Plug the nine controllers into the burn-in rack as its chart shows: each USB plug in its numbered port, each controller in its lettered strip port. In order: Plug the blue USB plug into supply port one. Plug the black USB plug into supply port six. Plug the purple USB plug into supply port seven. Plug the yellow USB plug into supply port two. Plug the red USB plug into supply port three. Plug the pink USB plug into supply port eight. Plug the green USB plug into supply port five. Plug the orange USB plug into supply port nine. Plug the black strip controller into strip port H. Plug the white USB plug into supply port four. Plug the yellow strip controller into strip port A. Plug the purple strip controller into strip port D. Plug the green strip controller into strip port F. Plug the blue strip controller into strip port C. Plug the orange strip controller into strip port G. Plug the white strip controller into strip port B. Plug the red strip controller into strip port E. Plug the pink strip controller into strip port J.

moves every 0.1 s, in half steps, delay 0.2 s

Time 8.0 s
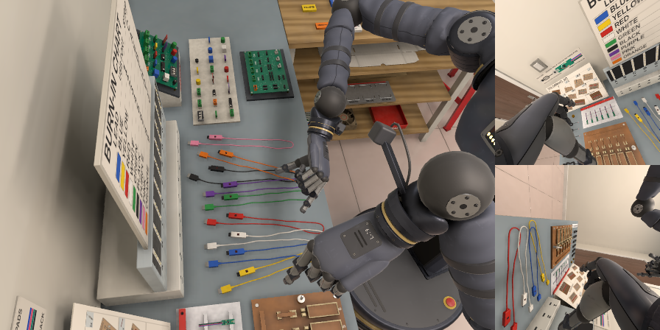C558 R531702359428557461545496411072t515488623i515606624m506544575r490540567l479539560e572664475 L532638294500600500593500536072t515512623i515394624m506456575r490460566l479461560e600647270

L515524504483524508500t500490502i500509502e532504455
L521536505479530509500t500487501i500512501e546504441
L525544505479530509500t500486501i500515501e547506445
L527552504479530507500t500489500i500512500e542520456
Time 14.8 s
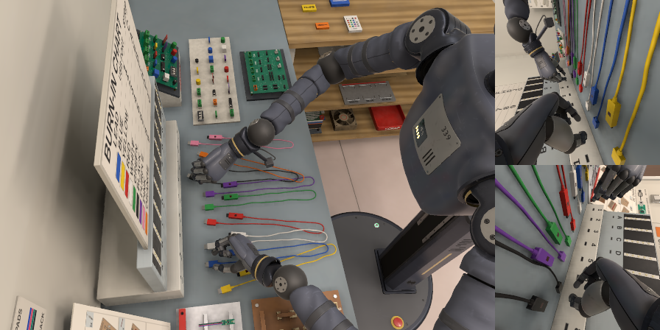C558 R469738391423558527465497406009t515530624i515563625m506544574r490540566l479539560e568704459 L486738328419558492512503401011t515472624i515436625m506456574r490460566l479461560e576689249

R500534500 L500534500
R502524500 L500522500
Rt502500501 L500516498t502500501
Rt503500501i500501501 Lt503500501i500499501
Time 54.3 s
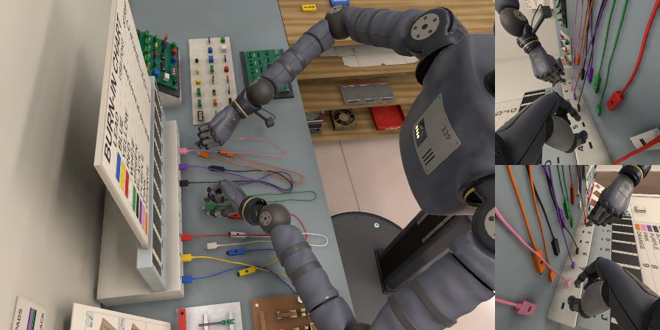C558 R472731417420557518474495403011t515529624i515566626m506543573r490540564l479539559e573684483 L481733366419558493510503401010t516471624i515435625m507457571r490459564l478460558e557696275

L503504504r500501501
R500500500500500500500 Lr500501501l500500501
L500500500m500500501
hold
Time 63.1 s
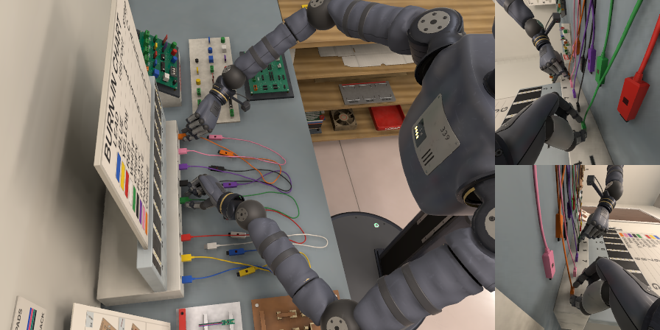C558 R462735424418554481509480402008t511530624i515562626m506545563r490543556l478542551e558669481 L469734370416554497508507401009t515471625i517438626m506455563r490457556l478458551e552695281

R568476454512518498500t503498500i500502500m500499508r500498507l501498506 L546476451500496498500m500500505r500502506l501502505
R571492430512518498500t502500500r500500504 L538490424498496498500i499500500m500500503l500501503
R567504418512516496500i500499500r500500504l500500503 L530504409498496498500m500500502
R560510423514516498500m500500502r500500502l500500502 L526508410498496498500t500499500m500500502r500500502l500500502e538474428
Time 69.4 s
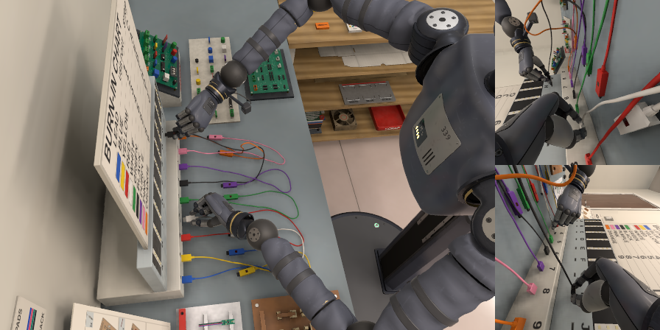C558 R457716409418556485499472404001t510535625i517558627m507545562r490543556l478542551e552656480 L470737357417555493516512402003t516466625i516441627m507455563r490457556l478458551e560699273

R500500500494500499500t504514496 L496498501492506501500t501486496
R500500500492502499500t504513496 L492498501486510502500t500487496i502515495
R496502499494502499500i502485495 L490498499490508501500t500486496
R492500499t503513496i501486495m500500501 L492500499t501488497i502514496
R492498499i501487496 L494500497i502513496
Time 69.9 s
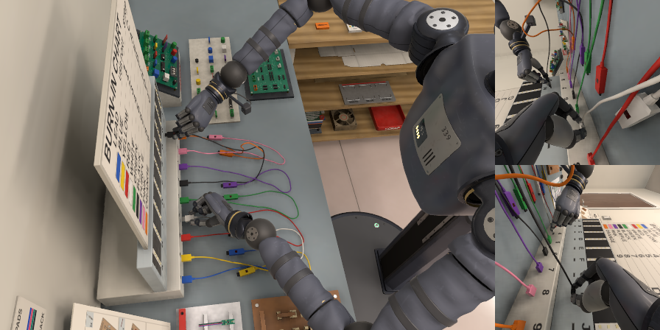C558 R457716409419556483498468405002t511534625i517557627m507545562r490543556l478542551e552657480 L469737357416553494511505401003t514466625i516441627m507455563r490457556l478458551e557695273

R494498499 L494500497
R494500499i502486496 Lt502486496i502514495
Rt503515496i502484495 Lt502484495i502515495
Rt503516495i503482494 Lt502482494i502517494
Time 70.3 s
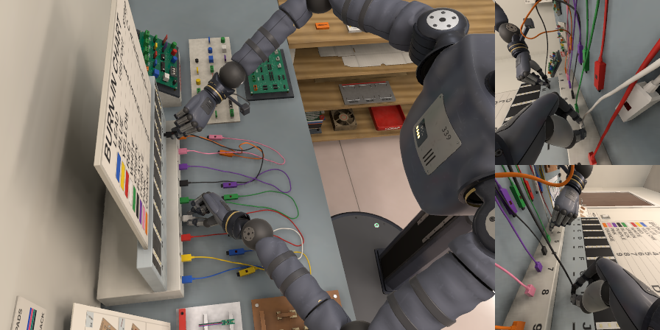C558 R456716409419555483498468405002t511535625i516558627m507545563r490543556l478542551e551656479 L468736357416553494510505401004t515467625i517442627m507455563r490457556l478458551e556694273

Rt503518494i503481493 Lt502481494i502518494
Rt503519494i503480493 Lt502480493i502520492
Rt504521493i504479492 Lt502480493i502521492
Rt504521493
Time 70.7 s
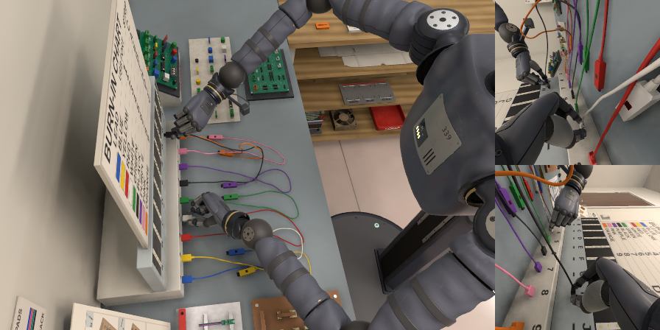C558 R456716409419555483498468405002t510534625i516557627m507545563r490543556l478542551e551656479 L468737357416553494510505401003t514466625i516442627m507455563r490457556l478458551e556694273

Rt504524491i504476490 Lt503477492i504523491
R494502501504500501500t505529488i505472487 L494502497502500500500t504472489i506528488
R494502501506500501500t505530488i504472487 L494502497506500501500t503471488i505529487
R492500499t507528489i503472487 L492500497t504471488
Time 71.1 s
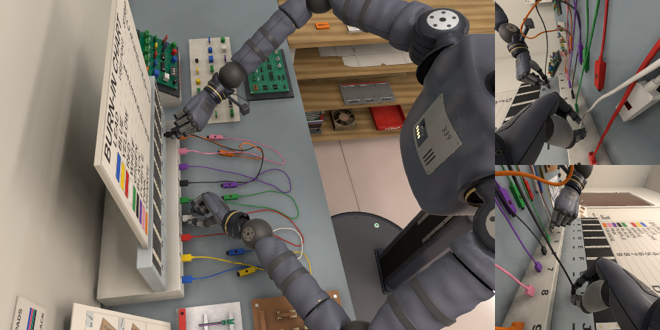C558 R456716409419555483498468405001t509535625i518556627m507545563r490543556l478542551e551656479 L468737357416553494510505401003t514466625i518442627m507455563r490457556l478458551e556694273

R488500498t509528489 L490502497
R486502498 L486502498
R484502498 L483504496
R480504499 L481504497
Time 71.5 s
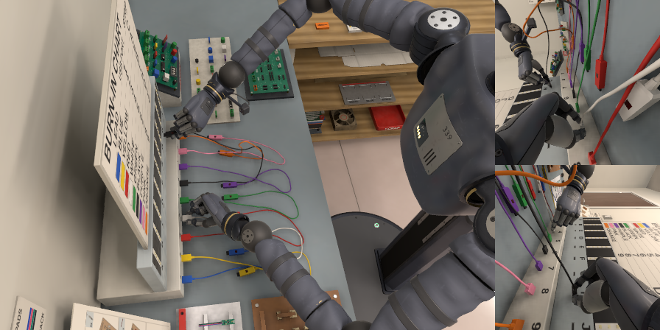C558 R456716409418556484498470405000t508535624i517556627m507545563r490543556l478542551e550656479 L468736357415553496510508401002t514466625i517442627m507455563r490457556l478458551e557694273

R478504499 L479504495
R476504499 L477504495
R474504500 L475504495
R474506500 L477504495
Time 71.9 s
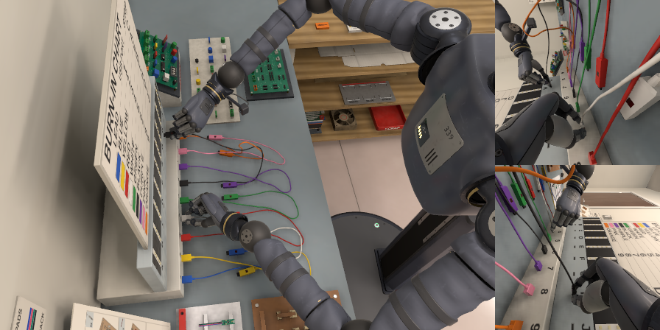C558 R455716409418556484498470405000t509535624i517556627m507545563r490543556l478542551e549656478 L467736356415553496510508401002t515466625i517442627m507455563r490457556l478458551e556694273

R482506500 L477502495
R482504500 L477504495
Rt510528489i504473487 L475504495
R480506501
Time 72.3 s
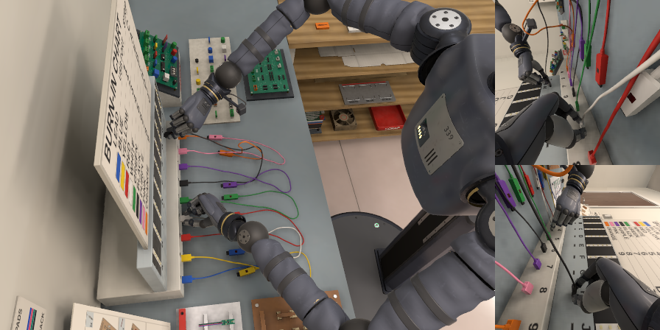C558 R453715409418555484498470405000t508536624i517554626m507545563r490543556l478542551e548656477 L466736356415553496510508401002t516466625i517442627m507455563r490457556l478458551e555693274

hold
L479504495
hold
hold
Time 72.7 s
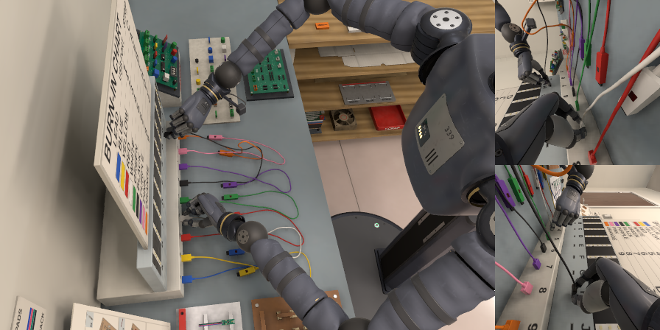C558 R453715409418555484499470405000t508535624i517555626m507545563r490543556l478542551e548656477 L466736356415553496510508401002t516466625i517442627m507455563r490457556l478458551e555693274

hold
R480508503t511531487i505471485
R480510503
R478510501
R476508501
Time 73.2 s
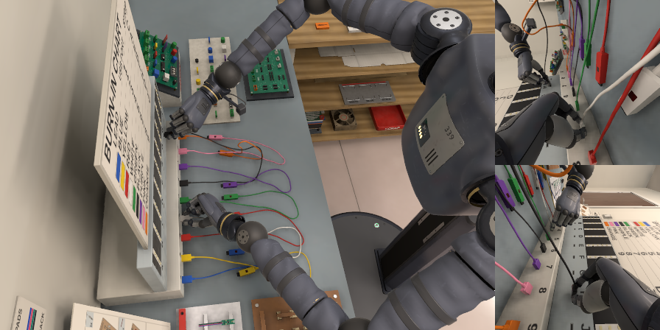C558 R453715409418555484499470405000t508535624i517555627m507545563r490543556l478542551e548656477 L466736356415553496510508401002t516466625i517442627m507455563r490457556l478458551e555693274

hold
R478506501 Lt501471488
hold
Rt510531487i506470485
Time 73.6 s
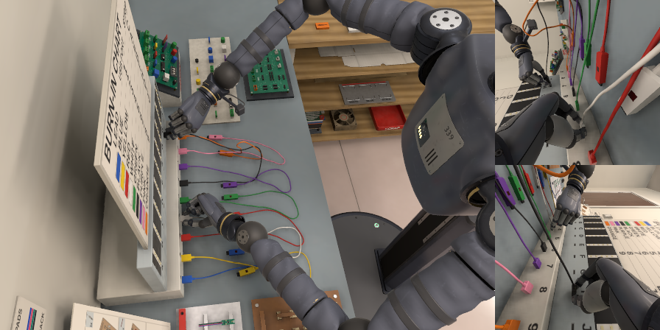C558 R453716409418555484499470405000t508535624i516555626m507545563r490543556l478542551e547656476 L466736356415553496510508401002t516466625i517442627m507455563r490457556l478458551e555693274

hold
hold
R490502501t505516495i502484494 L490502497t500485496i502515495
R500500500500500500500t501500500i500500501 L500500500t501500500i500501500
R502500502t500499500i500501500 L502500500t500502500i500499500
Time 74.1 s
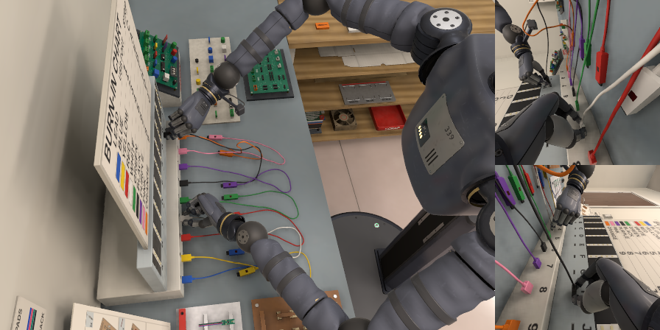C558 R453716408418555484498470405001t507535624i516555626m507545563r490543556l478542551e548656477 L466736356415553496510508401003t516466625i517442627m507455563r490457556l478458551e555693273

R506496501t501498500i500502500 L506498499t500502500i499498500
R514490502t501497500i500504500 L516492500t500503499i500497499
R525484505t503494500i499512500m500499503r500499502l500499501 L528484500t500506499i499492498m500500502r500501502l500501501
R545478502504498501500t506493500i499512498m500499506r500498505l501498505 L546472494500496498500t500504499i499493498m500500504r500503503l501503503
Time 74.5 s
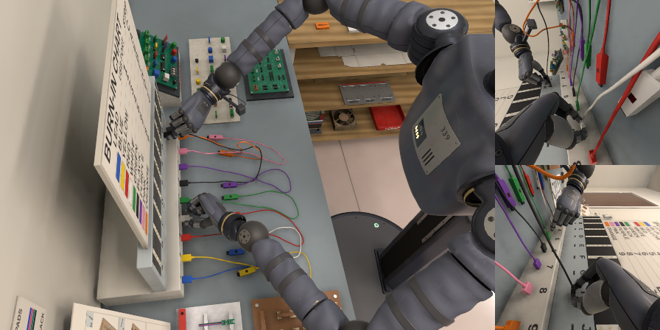C558 R455715409418555484499470405005t508531624i516557627m507545563r490543556l478542551e550656479 L468735356415553495510508401008t516470625i517438627m507455563r490457556l478458551e556694272

R559478492510494501500t506498500m500498505r500499504l500499503 L562466479500490498500t499501500i498497499m500501504r500502506l500501504
R569498474512492502500i499502499m500498504r500497504l501499505 L570476452498488498500i499501500m500500506r500501504l500501503e547500447
R575524457512492502500t502502500m500499504r500498504l501499504 L573492427497488496500m500500504r500500503l500499504
R576540449514492500500i500498500 L569502416497486496500r500500502l501501504
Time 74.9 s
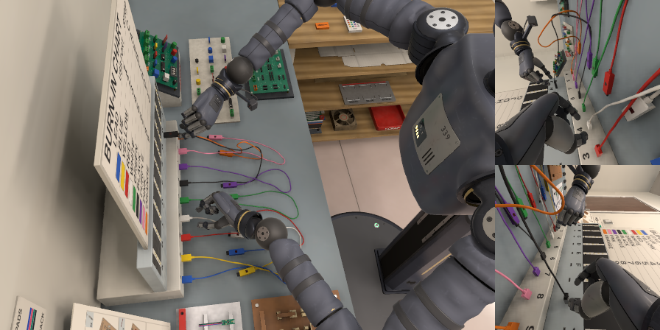C558 R466712407418555484502476403013t513527625i515567625m507543569r490541561l478540555e557656485 L480730351416554490516507402013t515472625i515433625m507456568r490460561l478460555e564694264

R572544450514492500500t501501500r500500502l500500502 L567508414497486496500i500501500m500500502r500500502l501501504
R570546452512492502500m499501502r500500502 L567510414497488496500r500500502
R570548452512492502500l500500501 L563512418497488496500m499500502r500500502
R566550452512492502500m500501502 L548520437498490498500m499500502r500500502
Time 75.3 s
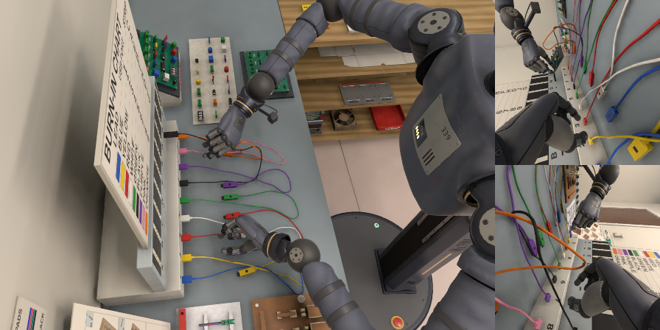C558 R483723394419557485509487401011t515528625i515566625m506543573r490540565l478540559e565672485 L496731330420557481526505404012t515472625i515434625m507456572r490460564l479461559e579692250

R559550458512494500500r500501501 L531524459498492498500
R538548470510496501500 L513518480m500500502
R520542485506496501500 L503508495500498500500
R507526495
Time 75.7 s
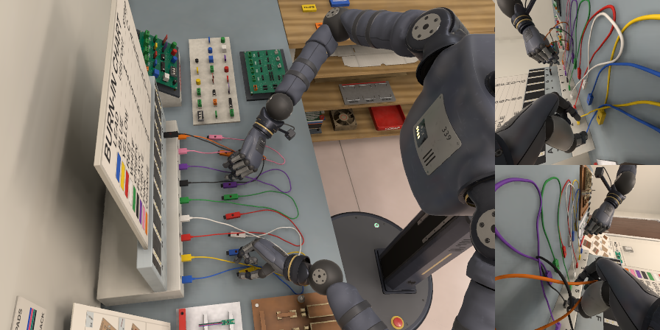C558 R494733386419557487513495401012t515528625i515566625m507544574r490540566l479539559e570684481 L502735322421557477531503405012t515472625i515434625m506456574r490460566l479461560e589690244

R502510500
L500500500
hold
hold
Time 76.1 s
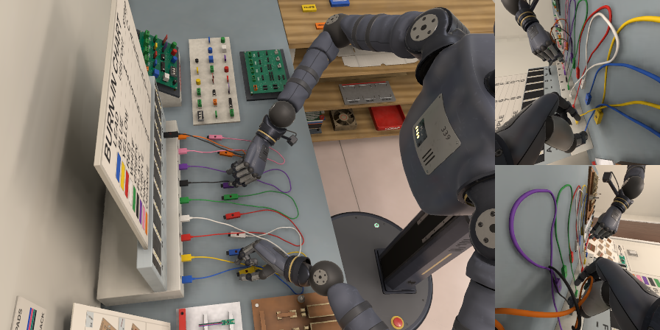C558 R494735386419557487514496401012t515528625i515566625m507544574r490540566l479539559e571686480 L502735322421557476531504405012t515472625i515434625m506456574r490460566l479461560e589691244

R481506482502502500500 L492514487
R465516466502504500500 L486526474500498498500
R469528468 L491536477
R484534486500502498500 L497536492
R495526507500502500500 L501522510
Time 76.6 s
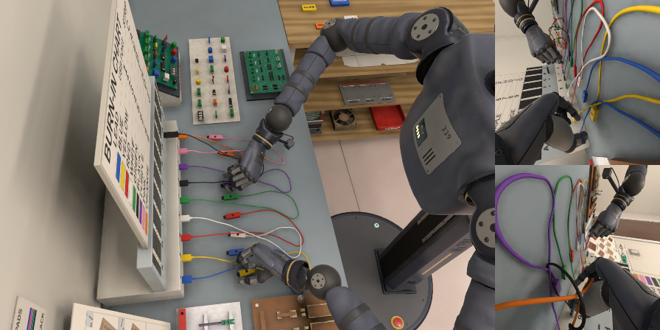C558 R489739381419557488512497401012t515528625i515566625m507544574r490540566l479539559e567690475 L500740318422558476532503405012t515472625i515434625m506456574r490460566l479461560e590691245

R499512522 L503508520
R503506524 L511502521
R511508519 L519504518
R524508511 L526504513e510504501
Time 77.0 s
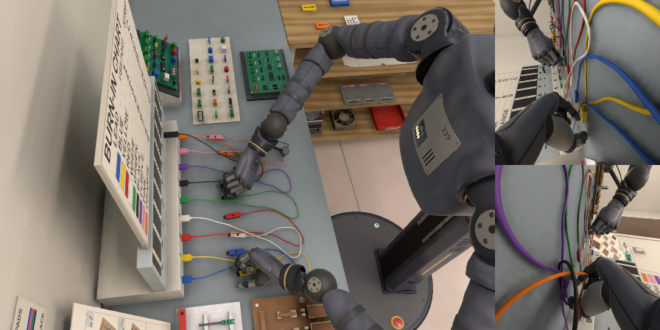C558 R488742384419557489511497401012t515528625i515566625m507544574r490540566l479539559e568690475 L500743321422557476532503405012t515472625i515434625m506456574r490460566l479461560e590694247

R531506506 L528502510e512502498
R523512503 L523510507e512506502
R512520500 L513518504
R506518499 L504516501
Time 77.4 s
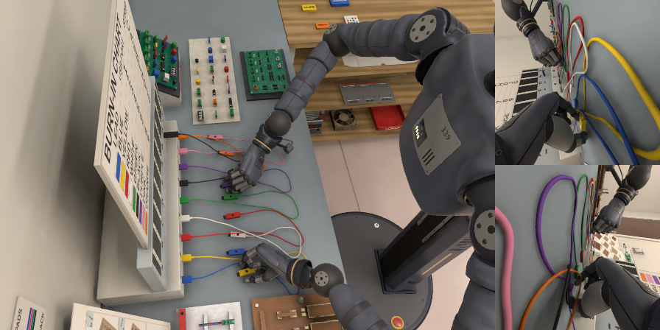C558 R493744386419557489511497401011t514528624i515566625m507544574r490540566l479539559e573692477 L506744323422558476532503405012t515472625i515434625m506456574r490460566l479461560e593695247

Rt504500500 Lt503500500
Rt505500500
R502514502501500496500t506501500 Lt504499500
Lt505499500
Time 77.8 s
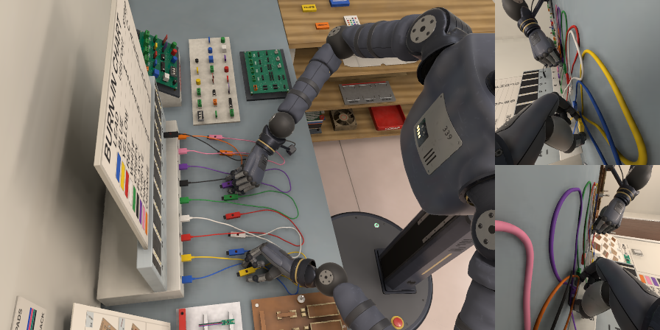C558 R494745386418556489511496401012t512528624i515565625m507544574r490540566l479539559e573693476 L506745323421556475532504405012t512472624i515435625m506456574r490460566l479461560e594696248

Rt507501500i500500501
Rt505504500i500497500 Lt504495500i501504500
Rt504505500i501496500 Lt503494500i501505500
Ri501495500 Li501506500
Rt504506500i501494500 Lt502494500i501507500
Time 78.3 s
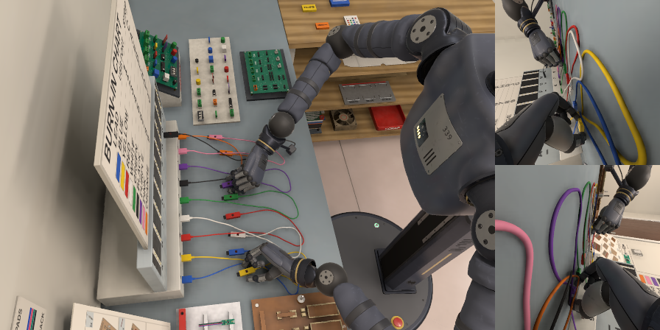C558 R494745386418556488511496401010t512530624i515565626m507544574r490540566l479539559e573693476 L506745324421556476532504405009t513469625i515435626m506456574r490460566l479461560e594696248

Rt502505500i501493500 Lt502494500i501508500
Rt502505500i501492499 L502516498t502494500i501509499
Rt502505500i501490499 Lt502494500i502512499
Rt502501500i502489499 Lt502498499i502511498
